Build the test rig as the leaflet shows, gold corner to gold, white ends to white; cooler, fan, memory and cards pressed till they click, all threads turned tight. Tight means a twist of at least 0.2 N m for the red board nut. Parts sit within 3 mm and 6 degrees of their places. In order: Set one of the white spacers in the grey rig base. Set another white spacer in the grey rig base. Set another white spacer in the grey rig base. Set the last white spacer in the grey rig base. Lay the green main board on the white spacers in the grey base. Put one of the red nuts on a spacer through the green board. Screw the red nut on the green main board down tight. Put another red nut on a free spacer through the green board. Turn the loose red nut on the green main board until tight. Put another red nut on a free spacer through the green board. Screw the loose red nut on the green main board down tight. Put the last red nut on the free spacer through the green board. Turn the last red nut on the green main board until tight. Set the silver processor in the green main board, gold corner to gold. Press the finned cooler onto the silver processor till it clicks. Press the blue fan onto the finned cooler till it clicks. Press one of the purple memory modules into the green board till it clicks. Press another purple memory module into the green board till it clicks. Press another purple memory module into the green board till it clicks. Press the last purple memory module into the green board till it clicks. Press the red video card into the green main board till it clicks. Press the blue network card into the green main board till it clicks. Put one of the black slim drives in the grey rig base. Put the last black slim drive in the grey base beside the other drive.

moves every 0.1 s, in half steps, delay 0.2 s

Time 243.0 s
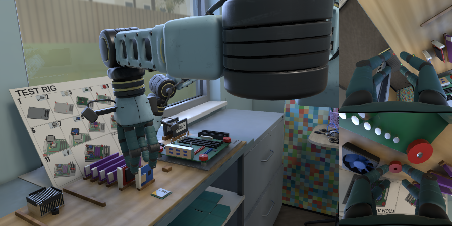C513 R474577465463593505487500401023t519480631i519520631m481521631r481480631e562500486 L485552377507600502459501591018t518517631i519483631m481483631r481517631e528499315

Rt500507497i500488496m500490497r500510496
hold
Rt500507498i500488496r500506498
hold
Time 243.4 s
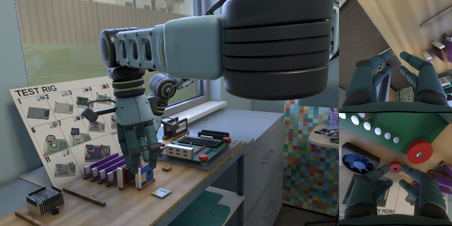C513 R474577465463593505487500401020t519482630i519519631m481512629r481489628e562500486 L485552377507600502459501591018t518517631i519483631m481483631r481517631e528499315

Rr500502500
hold
hold
R504484500
R507468501500496500500
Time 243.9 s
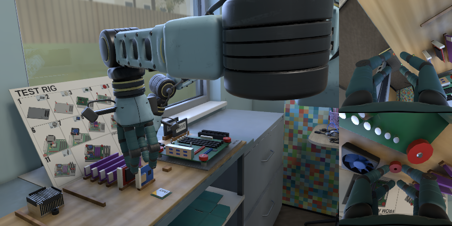C513 R474577465463593505487500401020t519482630i519519631m481510628r481492627e562500486 L485552377507600502459501591018t518517631i519483631m481483631r481517631e528499315

R521452513500474500500
R539444525500448500500
R556452535500426500500
R565466542500410500500
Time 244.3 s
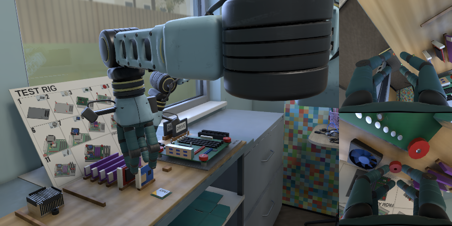C513 R476571466463593501499500400020t519482630i519519631m481510628r481492627e564495493 L485552377507600502459501591018t518517631i519483631m481483631r481517631e528499315

R569478545498404501500
R569484545498400501500
R569488545497400499500
R570488544499398498500
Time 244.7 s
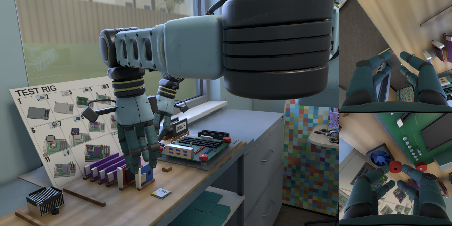C513 R486567473467593482548501412020t519482630i519519631m481510628r481492627e573493511 L485552377507600502459501591018t518517631i519483631m481483631r481517631e528499315

R569488545500398500500
R569490545498398501500
R568490543497398499500
R568490543497400499500
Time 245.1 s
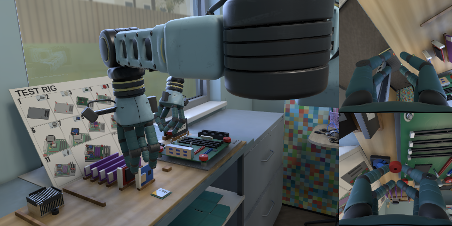C513 R498565480482593468588501452020t519482630i519519631m481510628r481492627e579497519 L485552377507600502459501591018t518517631i519483631m481483631r481517631e528499315

R567490541499402498500
R564490539499406498500
R552492532500422500500
R540494524499444498500
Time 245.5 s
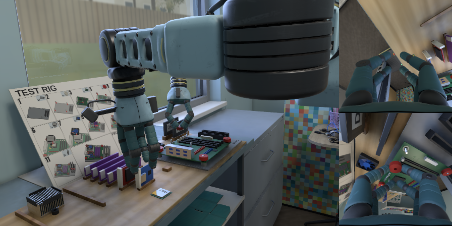C513 R510563487504593463599500512020t519482630i519519631m481510628r481492627e582498521 L485552377507600502459501591018t518517631i519483631m481483631r481517631e528499315

R525496513499468498500
hold
R505498502500494500500
hold
